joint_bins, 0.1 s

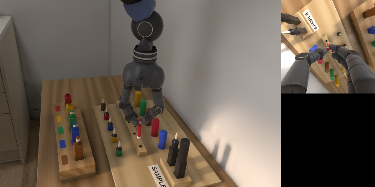R joints 118 20 -123 98 -64 23 6, 798 -71 121, 1 0 -100, -94 35 -1, 7, tips 0 -13 177, 15 10 178, -15 23 178. Torso joints 591. Camera 718 -651 517, 11 87 -47, 99 -9 6

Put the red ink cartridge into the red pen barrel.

132 126 131 135 127 130 136 0 128 128 128 128 128 128 128 128 128 128
